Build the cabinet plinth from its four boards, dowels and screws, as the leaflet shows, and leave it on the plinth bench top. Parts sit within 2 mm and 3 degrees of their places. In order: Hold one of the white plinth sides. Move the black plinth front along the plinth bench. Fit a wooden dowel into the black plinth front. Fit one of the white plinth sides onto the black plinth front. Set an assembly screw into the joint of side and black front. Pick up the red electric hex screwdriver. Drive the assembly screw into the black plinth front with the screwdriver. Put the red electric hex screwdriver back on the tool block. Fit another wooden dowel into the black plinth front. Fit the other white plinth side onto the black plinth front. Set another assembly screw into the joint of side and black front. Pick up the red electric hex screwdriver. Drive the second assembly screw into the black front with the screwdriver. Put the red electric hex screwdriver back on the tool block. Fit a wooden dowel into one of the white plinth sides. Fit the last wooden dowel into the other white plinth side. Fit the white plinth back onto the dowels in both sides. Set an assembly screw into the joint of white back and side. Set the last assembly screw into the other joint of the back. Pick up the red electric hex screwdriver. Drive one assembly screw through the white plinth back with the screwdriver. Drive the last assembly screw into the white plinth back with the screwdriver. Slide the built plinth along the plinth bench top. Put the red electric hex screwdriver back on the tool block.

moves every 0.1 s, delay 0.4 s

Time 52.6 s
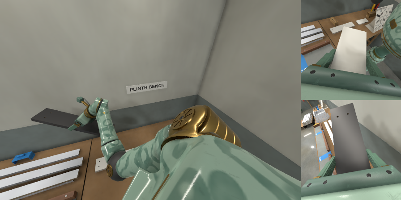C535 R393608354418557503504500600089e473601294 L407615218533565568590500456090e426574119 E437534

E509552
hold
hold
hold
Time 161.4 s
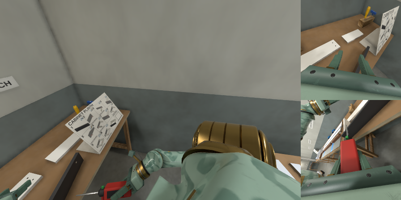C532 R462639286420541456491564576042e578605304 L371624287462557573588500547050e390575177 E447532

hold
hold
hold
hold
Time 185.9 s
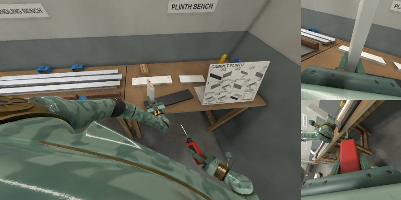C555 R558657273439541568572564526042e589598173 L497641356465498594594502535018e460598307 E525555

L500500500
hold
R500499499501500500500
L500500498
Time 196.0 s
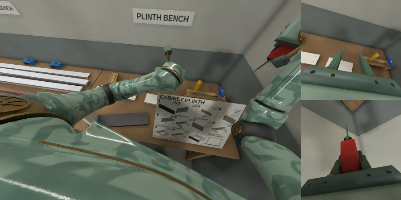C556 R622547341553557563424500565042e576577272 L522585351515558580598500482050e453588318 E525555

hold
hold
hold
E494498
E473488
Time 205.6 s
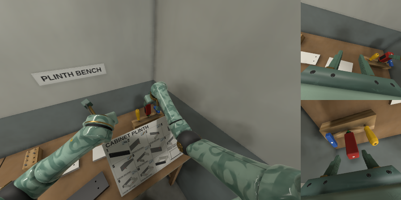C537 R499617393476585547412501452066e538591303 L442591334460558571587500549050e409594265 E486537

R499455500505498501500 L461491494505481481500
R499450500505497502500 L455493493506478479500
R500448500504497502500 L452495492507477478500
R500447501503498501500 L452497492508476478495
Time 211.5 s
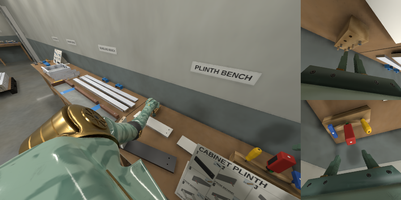C537 R650599295533585541421501562066e585584228 L505657433508569572401499513020e478602326 E552537

L500504499
hold
hold
hold
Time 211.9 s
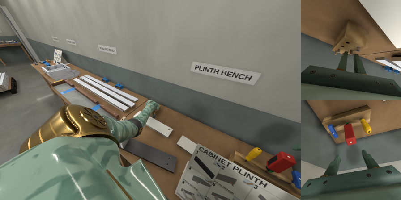C537 R650599295533585541421501562066e585584228 L505660433508569572401498513020e479601328 E552537

L500499500500500500480
hold
hold
hold
hold
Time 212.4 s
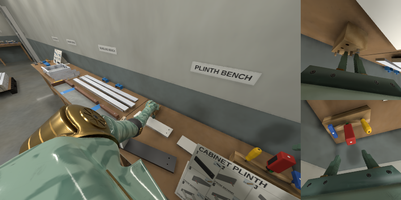C537 R650599295533585541421501562066e585584228 L505661433508569572401499513020e479601328 E552537

L500494500
L500487500
L500485499
L499485499
L499485500
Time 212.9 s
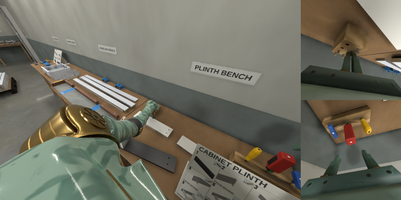C537 R650599295533585541421501562066e585584228 L505661433508569572401499513006e479601328 E552537

L500486501
L500492500
hold
hold
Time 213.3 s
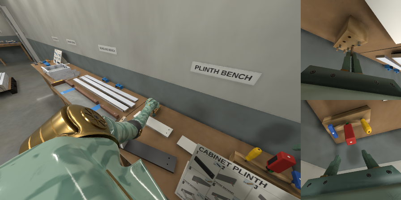C537 R650599295533585541421501562066e585584228 L505655433508569572401499513006e478603326 E552537

hold
L500499500
L500497498501501501500
L501485492502503502500
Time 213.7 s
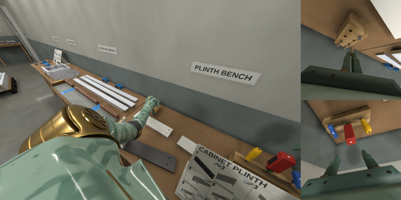C537 R650599295533585541421501562066e585584228 L505652433508569572401499513006e478603326 E552537

L502473483503505503500e490514483
L504465475503508504500e488517478
L506463467504510505500e489518474
L508469460504511505500e489518470
L510476455503511505500e488517468
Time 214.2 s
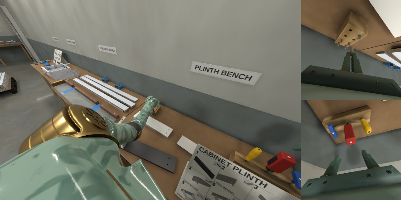C537 R650599295533585541421501562066e585584228 L506649432509568573401497515006e477605324 E552537

L510484450503511504500
L511489448502512504500
L512493448501513503500
L512496448501513502500
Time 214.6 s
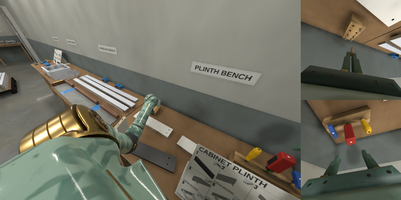C537 R651599295533585541421501562066e585585228 L509633416516565575405488530006e471615309 E552537

L512498447501513502500
L512499446500513502500
L513500446499513501500
L513502446498513500500
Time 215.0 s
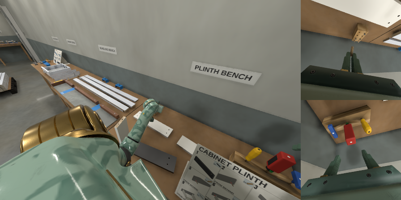C537 R651599295533585541421501562066e585584228 L514629397524564573412482544006e466619297 E552537

L512504447497514500500
L512506446497514500500
L513509446497513499500
L513513448496513498500
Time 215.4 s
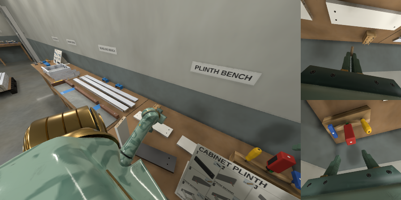C537 R651599295533585541421501562066e585584228 L519629373536564568423480560006e459621283 E552537

L512521451495513497500
L511528454495513497500
L510536460494513497500
L508541467494513497500
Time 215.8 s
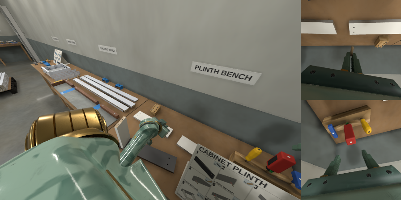C537 R651599295533585541421501562066e585584228 L524631350548567557436483575006e451620270 E552537

L506540474494511496500
L504535480495508497500
L502520489497505498500
hold
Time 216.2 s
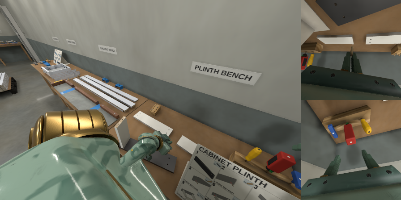C537 R651599295533585541421501562066e585584229 L529643331560568541451491587006e440616263 E552537

hold
L500500500
L500501500
L499504500
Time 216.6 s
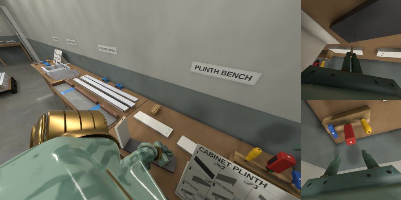C537 R651599295533585541421501562066e585584228 L531657322568568528462499592006e433614267 E552537

L499507500500500501500
L499509501500500502500
L499510501
L499510500501501501500
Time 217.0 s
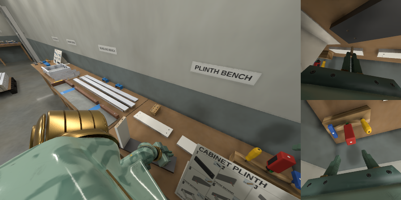C537 R650599295533585541421501562066e585584228 L531658322568568528462499593006e433614267 E552537

L499509500
L500505501500500501500
hold
hold
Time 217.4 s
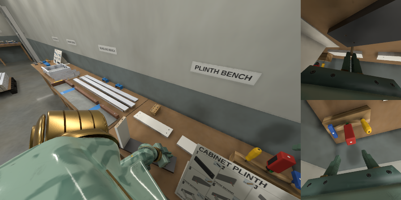C537 R650599295533585541421501562066e585584228 L530662322566569528462498593006e434614268 E552537

hold
L499499499
hold
hold
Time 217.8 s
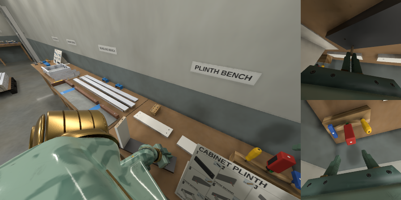C537 R651599295533585541421501562066e585584228 L530664323566570528463498593006e434615269 E552537

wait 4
L499502500
L499505500
L500505500
L500504500
L500503500
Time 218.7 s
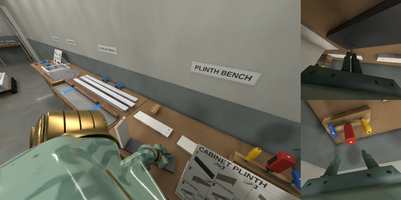C537 R651599295533585541421501562066e585584228 L530664322566570528463498593006e434615268 E552537

hold
hold
L499504500
L500507500
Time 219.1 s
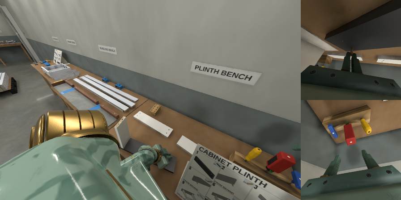C537 R651599295533585541421501562066e585584229 L530666323566570528463498593006e434615269 E552537

L500509500
L501510501
L501511501
L502512501
hold
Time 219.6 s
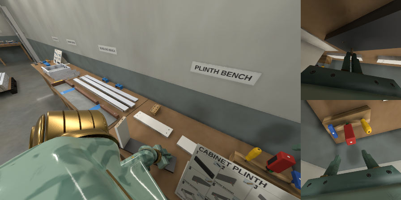C537 R651599295533585541421501562066e585585229 L530666323566569528463498593006e434615269 E552537

hold
L500505500500500501500
L499501500500500500516
L499500500
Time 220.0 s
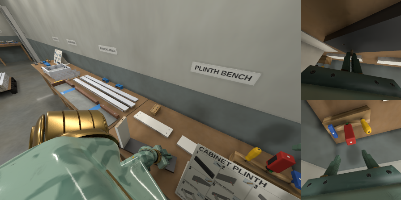C537 R651599295533585541421501562066e586585229 L531668323567569529463498593006e435615270 E552537

R499499500
hold
L500498499
L500494500
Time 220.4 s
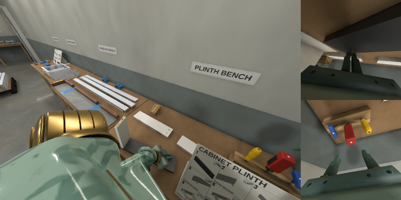C537 R650599295533585541421501562066e585585228 L530668323567569529463498593006e434615269 E552537

L500490500
L500486500
L500484500
L500489500
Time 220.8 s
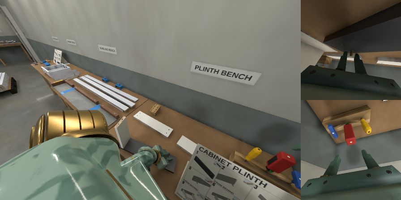C537 R650599295533585541421501562066e585585228 L530668323567569529463498593022e434615269 E552537

hold
hold
hold
hold
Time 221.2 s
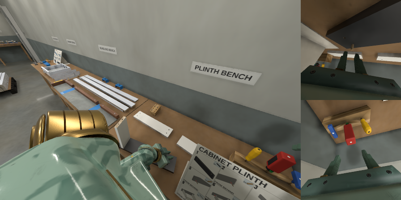C537 R650599295533585541421501562066e585585228 L530662323567569529463498593022e433614269 E552537

L498497511492494500500
L495495524484488499504
L493493532479483499500
L493493537475481500514
L494492538474480500500
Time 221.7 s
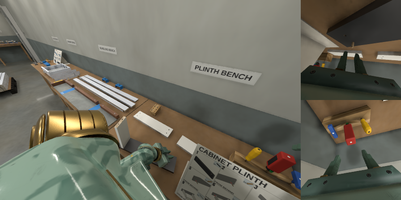C537 R650599295533585541421501562066e585585228 L530661323567569529463498593022e433614269 E552537

L494491538475479500515
L496491538475479500500
L500491538474479500514
L510492533474479501500e534499538
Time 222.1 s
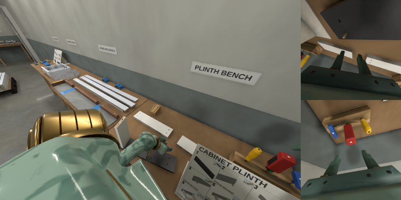C537 R650599295533585541421501562066e585585228 L527658338560577521439528574040e442618280 E552537

L522493524474479502515e541497534
L533497507475479503500
L539500492475479503514
L541503482475480503500
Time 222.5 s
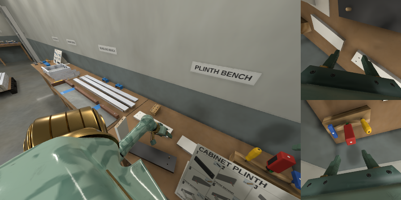C537 R650599295533585541421501562066e585585228 L527654355555583509420549535069e454619296 E552537

L540504478474480504512
L540504475474480506500
L541504474474480506500
L541504473474481507500
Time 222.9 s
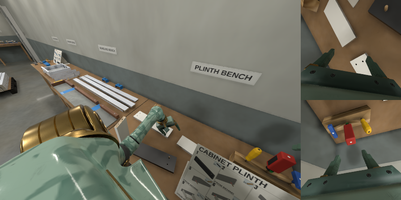C537 R650599295533585541421501562066e585585228 L541653356551586494414550488098e472617303 E552537

L540504473474482508500
L537504475477485508500
L531503479482488507500
L517501488490493504500
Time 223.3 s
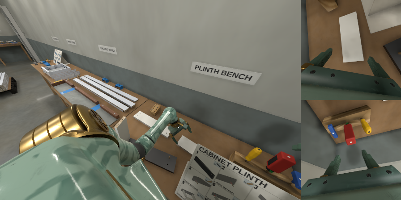C537 R650599295533585541421501562066e585585228 L559656345549584475421530446110e489613303 E552537

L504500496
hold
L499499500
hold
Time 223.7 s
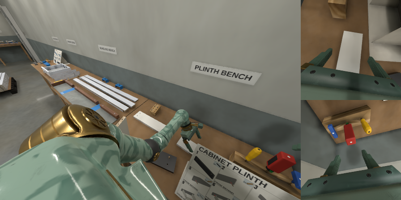C537 R650599295533585541421501562066e585585228 L573657336546579461432503427110e500608304 E552537

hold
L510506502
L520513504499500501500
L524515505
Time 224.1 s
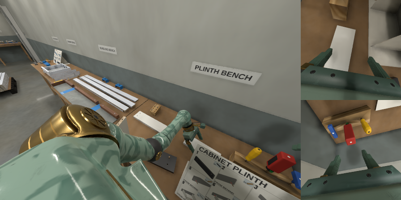C537 R650599295533585541421501562066e585585228 L575657335546579459434500425110e501607304 E552537

L523515505500501501500
L518514504501501501500
L509509503
hold
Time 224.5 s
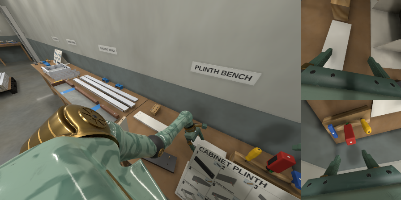C537 R650599295533585541421501562066e585585228 L580661336545579458434499425110e507600310 E552537

hold
L500500501
hold
hold
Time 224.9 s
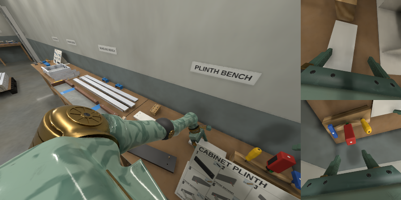C537 R650599295533585541421501562066e585585228 L586666337544579458433498426110e514588318 E552537

hold
R498499498 L498499498 B501500500
R496499497 L497499497 B503500500
R495500496 L495500495 B506500500
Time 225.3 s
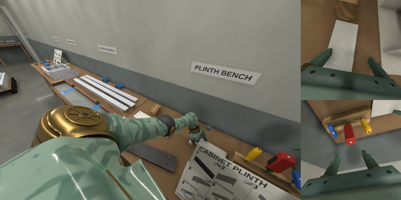C537 R650599295533585541421501562066e585585228 L586666337544579458433498426110e515586319 E552537

R494501495 L493500494 B509501500
R492500493 L492500492 B511501500
R490499492 L490500492 B513500500
R489500490 L489500491500499500500 B514500500
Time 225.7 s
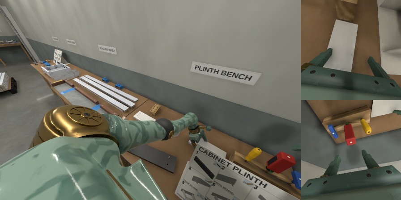C537 R650599294533585541421501562066e585586229 L586666337544579458433498426110e513592316 E552537

R489500490 L489499490 B514501500
R489500491 L489499490 B514501500
R489500491 L489500491 B514501500
R490500491 L490500491 B513501500
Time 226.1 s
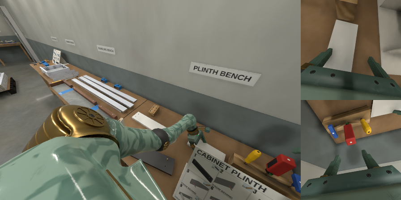C537 R646599292533585541421501562066e582589228 L582666334544580459433498426110e508599310 E552537

R491500492 L491500492 B512500500
R492499494 L492499493 B510500500
R494500495 L494499495 B507500500
R496500497 L497499497 B504500500
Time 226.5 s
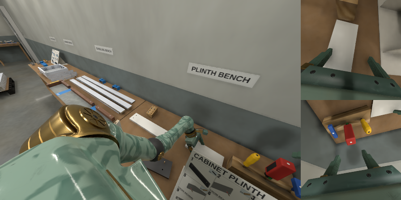C537 R642599288534585541421501562066e578593227 L578666330545580459434499425110e503606303 E552537

R498499498 L498500498
hold
hold
hold
